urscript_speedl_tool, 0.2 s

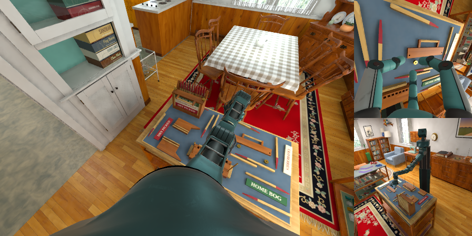R 377 663 459, 44 89 -12, 54 -37 -76, 34, tips 0 -29 152, 20 12 152, -20 12 152. Base. Camera 1687, 0 81 59, 100 0 0

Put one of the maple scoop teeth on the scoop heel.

speedl(in_tool([-0.055, -0.043, 0.018, 0.16, -0.24, 0.46]), a=5)
rq_move(206)
set_thumb([0.000, 0.016, 0.001])
set_index([0.023, 0.016, 0.011])
set_middle([-0.023, 0.016, 0.011])
set_base([0.000, 0.000, 0.00])
